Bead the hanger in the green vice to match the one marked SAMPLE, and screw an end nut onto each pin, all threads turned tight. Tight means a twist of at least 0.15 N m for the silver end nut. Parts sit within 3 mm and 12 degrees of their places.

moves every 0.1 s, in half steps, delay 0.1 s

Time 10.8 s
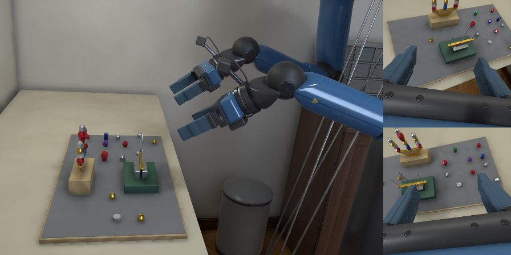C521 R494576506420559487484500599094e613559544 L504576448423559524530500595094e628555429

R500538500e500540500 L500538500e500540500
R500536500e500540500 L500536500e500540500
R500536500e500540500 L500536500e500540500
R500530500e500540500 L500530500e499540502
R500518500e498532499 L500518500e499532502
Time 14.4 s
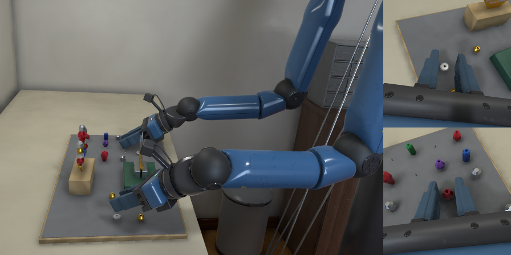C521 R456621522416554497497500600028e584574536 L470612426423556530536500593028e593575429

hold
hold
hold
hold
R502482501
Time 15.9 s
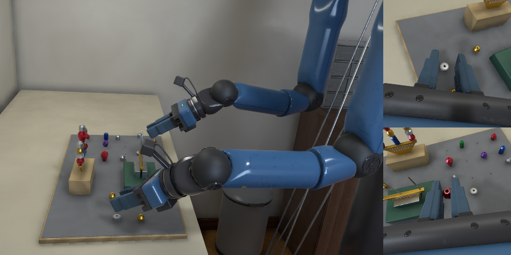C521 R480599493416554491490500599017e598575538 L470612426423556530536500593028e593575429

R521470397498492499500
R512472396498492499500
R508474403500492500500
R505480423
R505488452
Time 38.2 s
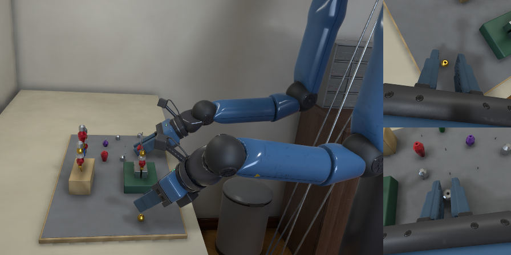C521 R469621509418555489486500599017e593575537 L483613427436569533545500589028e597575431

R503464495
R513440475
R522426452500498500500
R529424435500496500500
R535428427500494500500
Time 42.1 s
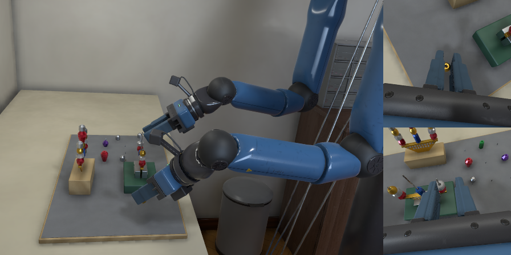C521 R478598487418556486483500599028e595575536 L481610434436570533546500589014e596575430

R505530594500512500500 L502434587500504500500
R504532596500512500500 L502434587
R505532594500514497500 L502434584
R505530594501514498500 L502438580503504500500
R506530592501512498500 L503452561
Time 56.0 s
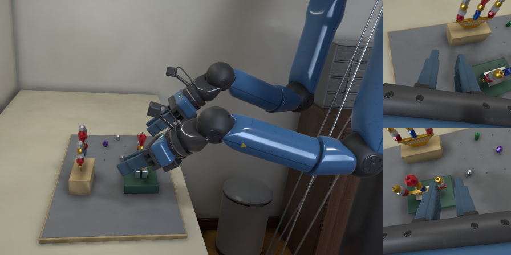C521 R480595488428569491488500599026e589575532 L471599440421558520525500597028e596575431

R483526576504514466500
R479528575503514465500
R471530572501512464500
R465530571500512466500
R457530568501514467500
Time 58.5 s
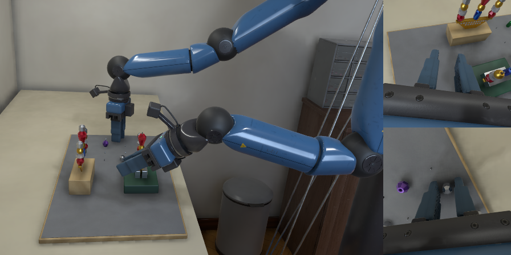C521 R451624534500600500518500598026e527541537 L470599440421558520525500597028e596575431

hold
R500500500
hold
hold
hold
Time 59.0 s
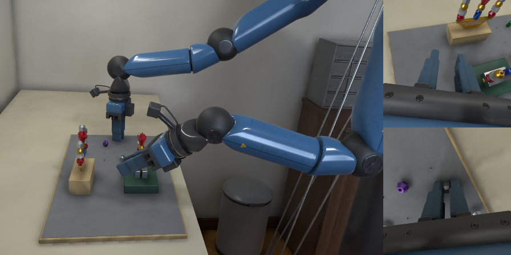C521 R451624534500600500518500598014e527541537 L470599440421558520525500597028e596575431

hold
R500500500
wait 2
R500486500
R502470497
R512454479500496500500
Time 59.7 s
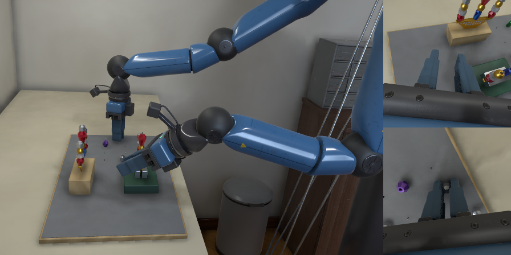C521 R451623534500600500518500598014e528541537 L470599440421558520525500597028e596575431

R526444457500490500500
R534446438500486500500
R540454426501484498500
R542458420500482497500
R543458418500482497500
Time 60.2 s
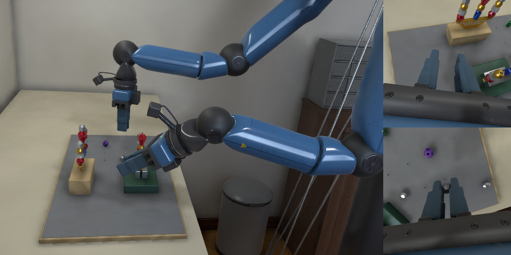C521 R458609522499600500509500600014e538551531 L471599440421558520525500597028e596575431

R543458418498482499500
R543460418500480500500
R545464419501480498500
R544466416500482497500
R542472420498482499500
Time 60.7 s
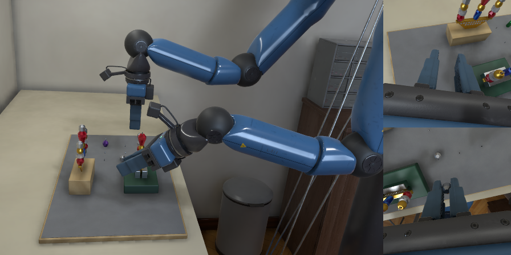C521 R470598500499600501491499600014e545556522 L470599440421558520525500597028e596575431

R540478426500482500500
R530484443500486500500
R518490464498492499500
R509496484
hold
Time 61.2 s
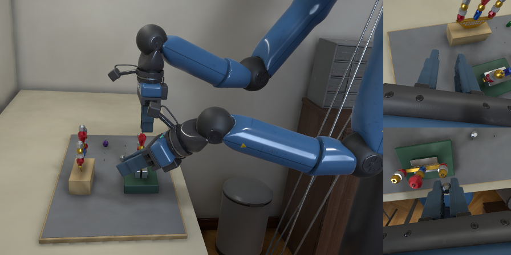C521 R479593482500600500477500597014e548556515 L471599440421558520525500597028e596575431

hold
R487502498
R475504494
R479508495
R490510497
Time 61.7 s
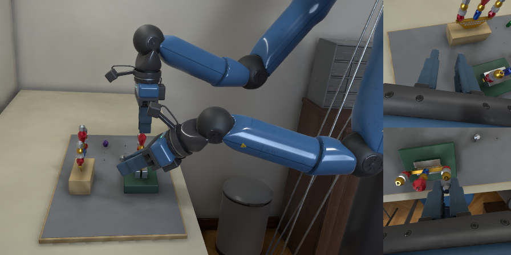C521 R476594481500600500477500597014e546554514 L471599440421558520525500597028e596575431

R497510500
R500508500
R502508501
R500508500
hold
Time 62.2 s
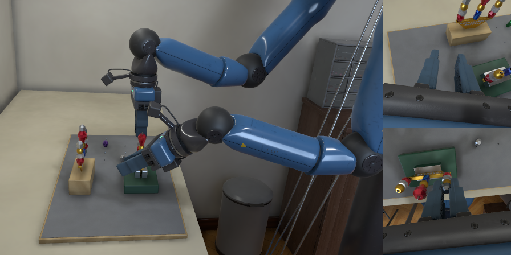C521 R475596481500600500477500597014e546554514 L471599440421558520525500597028e596575431

hold
hold
R500502500
R503496500
R503494500
R503496500
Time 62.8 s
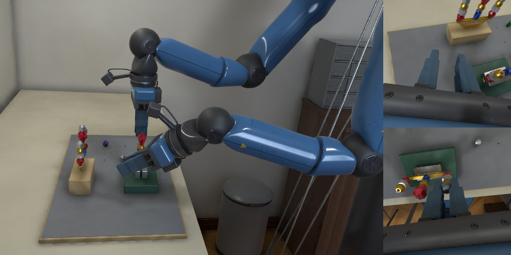C521 R475595481500600500477500597014e546554514 L470599440421558520525500597028e596575431

hold
R502500501
R502504501
R500506500
R500506500
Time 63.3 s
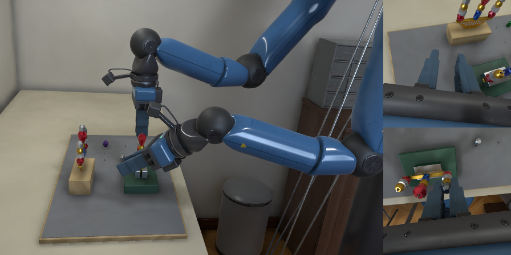C521 R475596481500600500477500597014e546554514 L470599440421558520525500597028e596575431

R500506500
R500504500
hold
hold
R500502500500546500500
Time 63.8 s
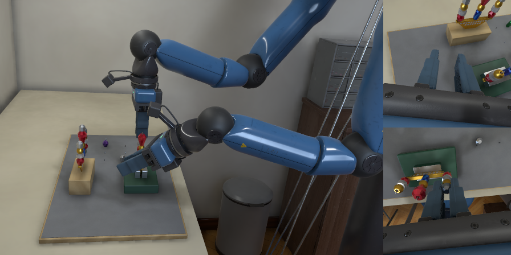C521 R475597481500600500477500597014e546554514 L471599440421558520525500597028e596575431

R500502500500592500500
R500502500500610500500
R500502500500612500500
R500502500500610500500
R500502500500610500500
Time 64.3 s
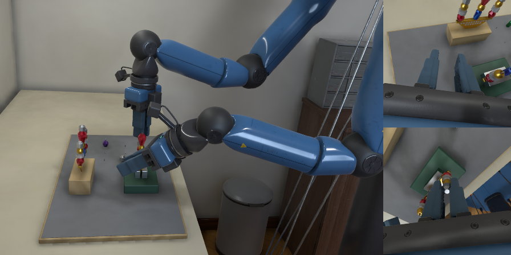C521 R475597481500600500559500581014e546554514 L471599440421558520525500597028e596575431

R500502500500612500500
R502502501500612500500
R502502501501610498500
R502502501501610498500
R502502501500610500500
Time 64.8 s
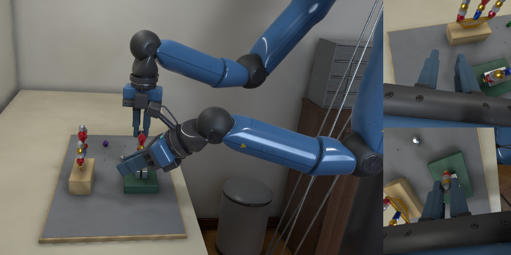C521 R475597481500600500600500490014e546554514 L470599440421558520525500597028e596575431

R502502501500610500500
R502502501500612500500
R502502501501610498500
R502500501501610498500
R502500501500610500500
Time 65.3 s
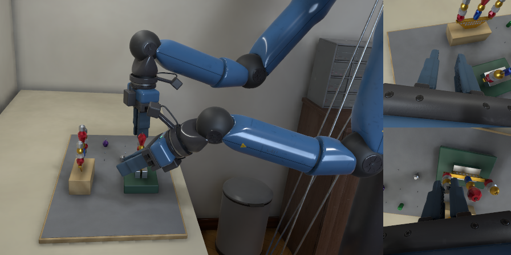C521 R475597481500600500541500409014e546554514 L470599440421558520525500597028e596575431

R503500500500612500500
R503500500500612500500
R503500500500610500500
R503500500500608500500
R503500500500610500500
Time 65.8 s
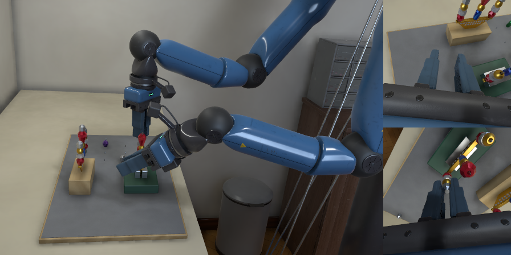C521 R475597481500600500442500419014e546554514 L470599440421558520525500597028e596575431

R503500500500610500500
R503500500500610500500
R501500498500610500500
R501500498500610500500
R501500498500610500510
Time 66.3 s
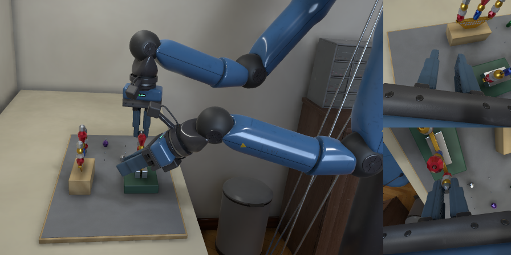C521 R475597481500600500400500510014e546554514 L470599440421558520525500597028e596575431

R501500498500610500508
R501500498500602500500
R501500498500562500500
R500500500502522501500
hold
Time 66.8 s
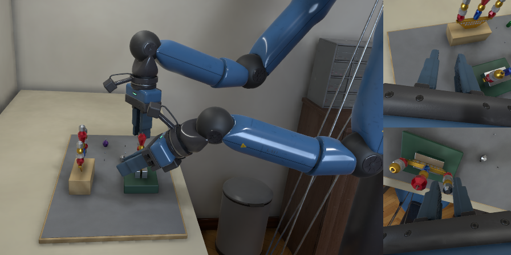C521 R475597481500600500438500578022e546554514 L470599440421558520525500597028e596575431

hold
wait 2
R500498500500454500500
R500498500498408499500
R500500500498392499500
R500500500500390500500
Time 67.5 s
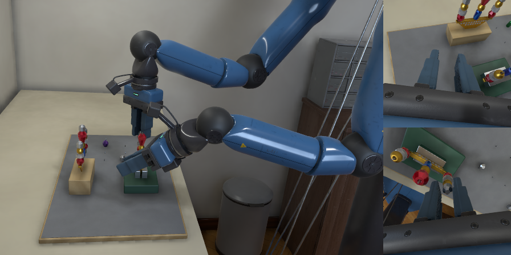C521 R475597481500600500416500554022e546554514 L470599440421558520525500597028e596575431

R500500500500390500500
R500498500500390500500
R500498500500390500500
R502500501500390500500
R502500501498392499500
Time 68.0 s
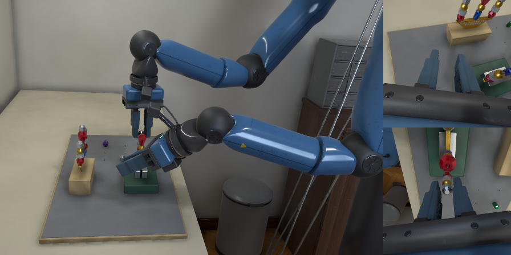C521 R475597481500600500411500454022e546554514 L470599440421558520525500597028e596575431

R500500500498392499500
R500500500500390500500
R500500500500390500500
R500498500500390500500
R500498500500392500500
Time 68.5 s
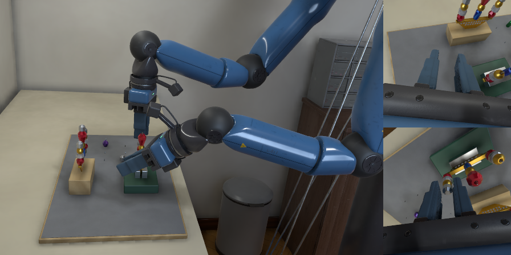C521 R475597481500600500495500400022e546554514 L470599440421558520525500597028e596575431

R500500500500392500500
R500500500500390500500
R500498500500390500500
R500498500500390500500
R501500498500392500500
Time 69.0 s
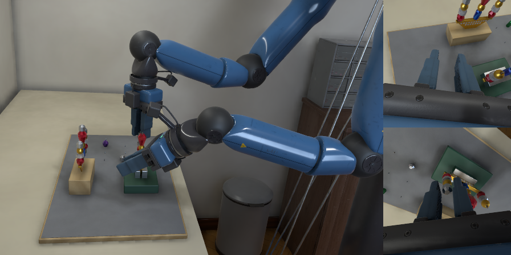C521 R475597481500600500583500445022e546554514 L470599440421558520525500597028e596575431

R503500500500392500500
R502500501500390500500
R500500500500390500500
R500500500500390500500
R500498500500390500500
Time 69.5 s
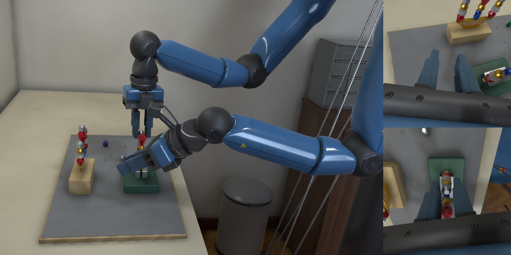C521 R475597481500600500590500544022e546554514 L470599440421558520525500597028e596575431

R500498500500390500500
R500500500500392500500
R500500500500390500500
R502500501500398500478
R500500500498434499500
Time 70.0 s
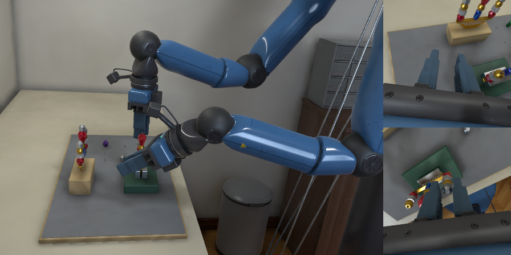C521 R475597481500600501508499600022e546554514 L470599440421558520525500597028e596575431

R500500500498472499500
hold
hold
hold
hold
R500498500500546500500
